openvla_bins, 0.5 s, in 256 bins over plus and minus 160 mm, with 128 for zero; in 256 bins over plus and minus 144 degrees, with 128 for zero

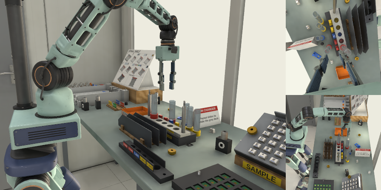R 113 -46 1065, 0 98 21, -87 11 -49, 44. Base. Camera 383, 0 -98 -21

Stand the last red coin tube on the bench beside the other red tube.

86 136 114 128 128 128 81 128 128 128
